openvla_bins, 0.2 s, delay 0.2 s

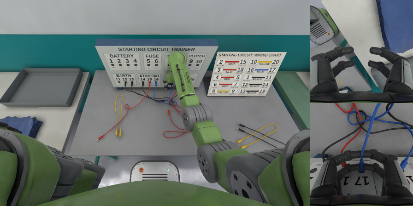R 114 -109 862, 0 42 91, -100 1 0, 0, tips 18 -4 128, 18 3 128, -18 11 130, -18 -11 130. L -642 174 610, 4 44 90, -89 -39 23, 33, tips 19 25 131, 18 -24 131, -18 -24 131, -18 24 131. Base. Head 0 60. Camera 1593, 0 -50 -86

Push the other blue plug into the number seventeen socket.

128 131 127 128 128 128 0 129 126 130 128 130 131 128 130 130 128 126 130 128 128 128 128 128 128 66 128 128 128 128 128 128 128 128 128 128 128 128 128 128 128 128 128
